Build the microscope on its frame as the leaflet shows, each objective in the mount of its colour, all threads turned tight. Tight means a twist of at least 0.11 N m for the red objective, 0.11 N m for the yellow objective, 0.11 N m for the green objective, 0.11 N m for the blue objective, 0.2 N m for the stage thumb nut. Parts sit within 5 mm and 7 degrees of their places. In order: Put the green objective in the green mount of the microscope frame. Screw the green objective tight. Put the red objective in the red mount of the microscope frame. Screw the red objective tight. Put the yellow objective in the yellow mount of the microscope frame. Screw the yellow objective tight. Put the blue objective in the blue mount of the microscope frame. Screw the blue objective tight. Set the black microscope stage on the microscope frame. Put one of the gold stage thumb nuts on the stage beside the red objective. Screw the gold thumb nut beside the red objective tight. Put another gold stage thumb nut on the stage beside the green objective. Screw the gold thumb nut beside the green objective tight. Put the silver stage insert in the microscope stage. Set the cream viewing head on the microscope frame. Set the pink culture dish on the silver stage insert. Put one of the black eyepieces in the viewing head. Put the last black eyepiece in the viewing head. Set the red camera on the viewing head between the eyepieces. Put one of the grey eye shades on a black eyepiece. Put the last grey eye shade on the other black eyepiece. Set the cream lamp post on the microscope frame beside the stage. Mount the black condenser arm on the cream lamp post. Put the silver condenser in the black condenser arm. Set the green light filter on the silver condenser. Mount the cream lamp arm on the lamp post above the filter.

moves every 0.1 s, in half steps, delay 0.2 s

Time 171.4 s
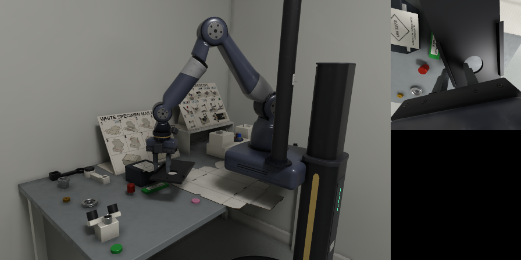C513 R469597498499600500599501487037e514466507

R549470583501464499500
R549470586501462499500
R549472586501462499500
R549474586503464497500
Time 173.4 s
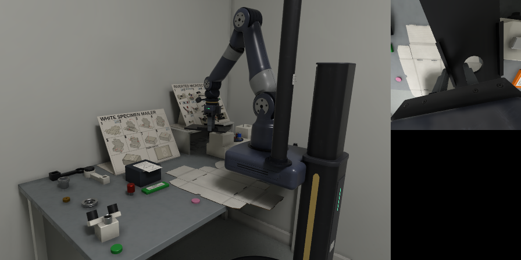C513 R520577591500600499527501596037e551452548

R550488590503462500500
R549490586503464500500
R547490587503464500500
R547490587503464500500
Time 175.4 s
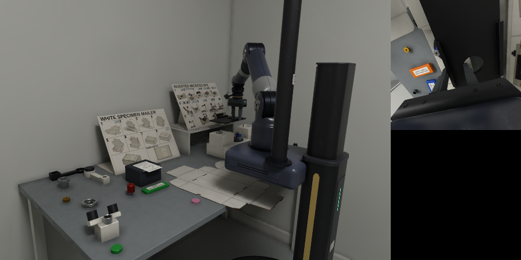C513 R561578666500600500426500567037e568481590

hold
R499496496
R497496494
hold
hold
R500494497
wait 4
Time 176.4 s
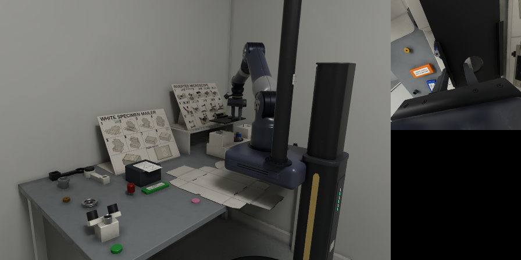C513 R560578665500600500426500567037e567480590

hold
R515498484
R531502469500500503500
R541506459501500504500
R540510461
R531516466500500503500
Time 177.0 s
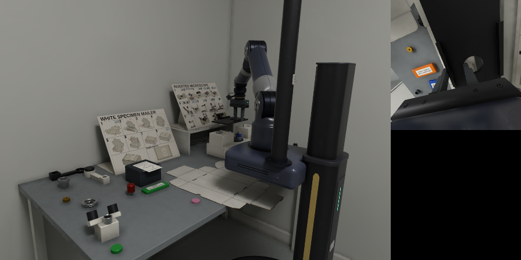C513 R566579660499600500426499567037e570477587

R522518477
R510516488
R503512494
R499512499
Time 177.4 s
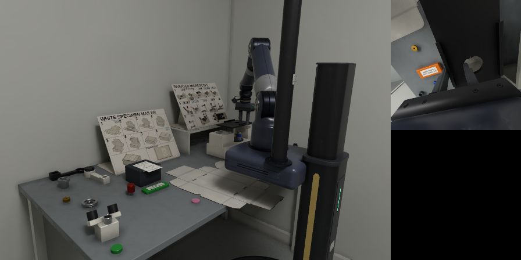C513 R571584655499600500426499567037e573475586

R499512499
R499508499
hold
hold
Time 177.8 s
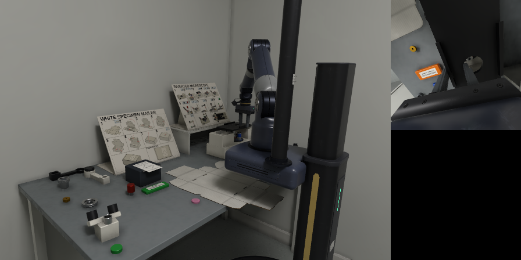C513 R571587655499600500426499567037e573477588

hold
R500502497
R500510497
R501512499
R501508499
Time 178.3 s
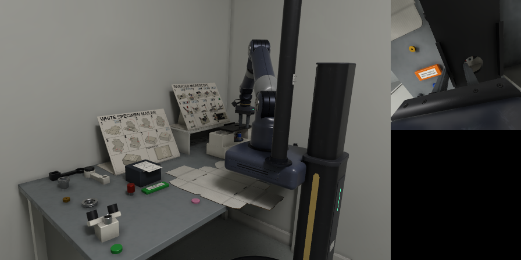C513 R571589655499600500426499567037e573478588

R499502499
hold
R500496497
hold
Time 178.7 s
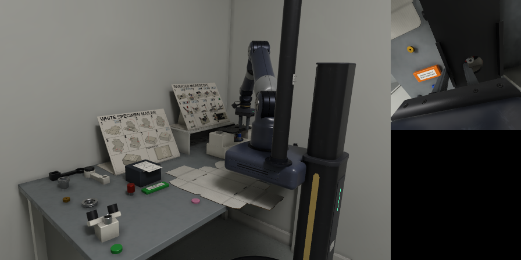C513 R571590655499600500426499567037e573479589

hold
hold
R499500499500500500510
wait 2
R500498497
hold
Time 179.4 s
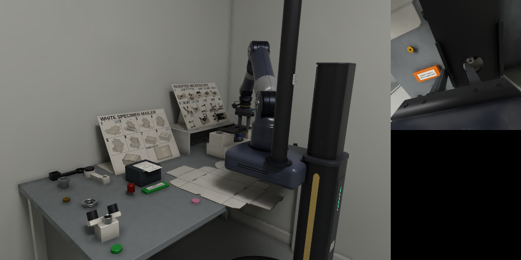C513 R571590655499600500426499567047e573479589

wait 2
R502478496
R503458492500498500497
R513456469500494500500
R525468444500490500500
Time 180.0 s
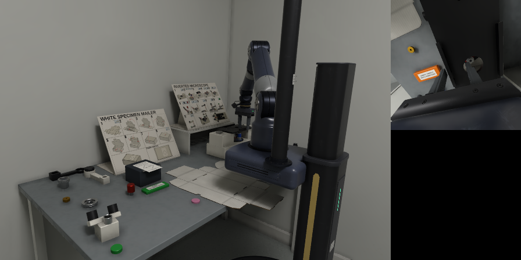C513 R571587655499600500426499567046e573476587

R534490425500490500500
R538510411500488500500
R538526408499486499500
R538536411499488499497
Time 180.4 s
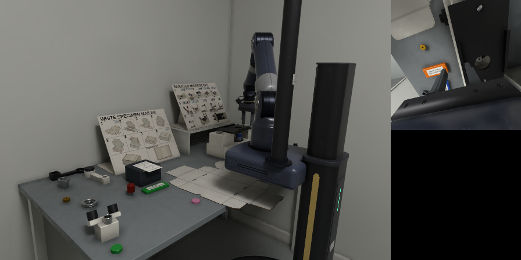C513 R577583642499600500422499562044e576467578

R536548415500488500500
R533556424500488500500
R530568432499486499500
R524576443500488497500
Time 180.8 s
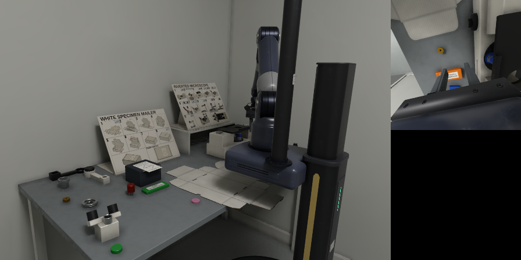C513 R585592624499600500416499554041e581465575

R514574462501490499500
R508564479500492500500
R503542492
R502522496
